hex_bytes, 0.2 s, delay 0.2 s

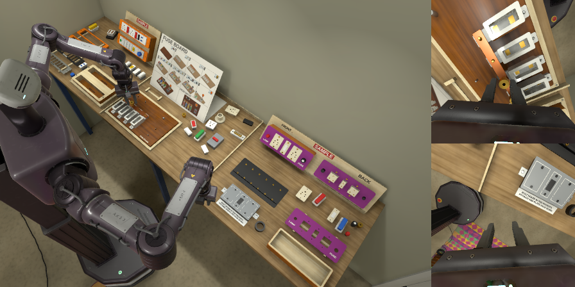R -47 1137 442, 0 100 0, 98 0 -19, 37. L -437 1209 1023, 0 100 0, -97 0 -26, 28. Base. Camera 1270, 0 85 53, 100 0 0

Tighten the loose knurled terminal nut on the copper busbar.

800800800800800800A8C8007FE8057FF7FE69CBDD800800800
